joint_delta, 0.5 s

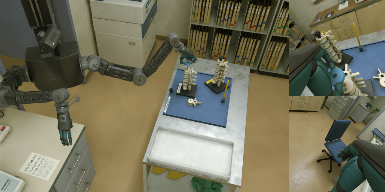R joints 110 7 -87 77 70 -89 76, 592 72 326, 3 2 -100, 99 -12 3, 96, tips 15 -12 123, 21 106 124, 4 106 125, -13 107 122. L joints 24 59 79 81 -6 -105 -5, 117 887 267, 13 -2 -99, -9 -100 1, 20, tips 17 -22 107, 17 -70 108, 6 -44 63, -10 -42 56. Torso joints 314. Base. Camera 1598 290 1604, -68 13 -72, 21 98 -2

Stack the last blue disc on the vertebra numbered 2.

R501500501499501499499500t500500500 L477459528516502528493485t500493498i501508497m500500500r500500500 T499
